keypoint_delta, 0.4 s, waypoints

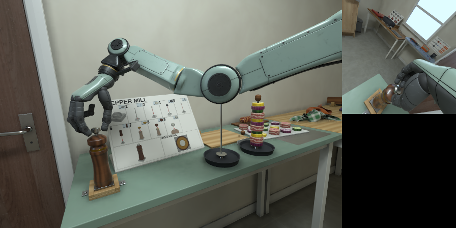R -236 121 485, 0 100 0, -74 0 -67, 31, tips 19 31 148, 31 81 150, 8 82 150, -13 49 79. Base. Camera 325, -1 19 98, 100 6 0

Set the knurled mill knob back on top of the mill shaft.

R501500499517499478484500525t500500500i500500500m500500500r500500501
